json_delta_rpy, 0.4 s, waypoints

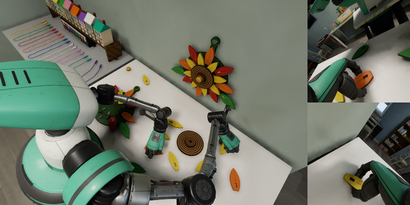R 603 -394 15, 1 0 -100, 13 -99 0, 35, tips 14 19 124, 24 69 125, 6 70 125, -10 41 66, -22 39 60. L 319 -140 15, 0 0 -100, 92 39 0, 44, tips 14 -14 125, 24 -72 126, 6 -73 126, -10 -40 66, -21 -39 60. Base. Camera 85 -392 855, 43 44 -79, 71 -70 0

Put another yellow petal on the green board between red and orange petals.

{"right": {"position": {"x": -0.5, "y": -1.9, "z": -0.5}, "rotation": {"roll": -0.3, "pitch": 0.3, "yaw": -0.1}, "grip": 0.19, "thumb": {"thumb_x": 1.0, "thumb_y": 8.8, "thumb_z": -1.4}, "index": {"index_x": -0.9, "index_y": -3.9, "index_z": -0.3}, "middle": {"middle_x": 0.2, "middle_y": -4.6, "middle_z": -1.0}, "ring": {"ring_x": 0.0, "ring_y": 0.0, "ring_z": -2.0}, "little": {"little_x": 0.5, "little_y": 0.0, "little_z": -2.0}}, "left": {"position": {"x": 0.4, "y": -0.8, "z": -1.7}, "rotation": {"roll": 0.1, "pitch": 0.5, "yaw": 0.0}, "grip": 0.26, "thumb": {"thumb_x": 0.9, "thumb_y": -9.3, "thumb_z": -1.3}, "index": {"index_x": -0.8, "index_y": 6.4, "index_z": -0.8}, "middle": {"middle_x": 0.0, "middle_y": 5.9, "middle_z": -1.3}, "ring": {"ring_x": 0.0, "ring_y": 0.0, "ring_z": -1.5}, "little": {"little_x": 0.5, "little_y": 0.0, "little_z": -1.5}}, "base": {"forward": 0.0, "left": -0.2, "turn_left": 0.0}}
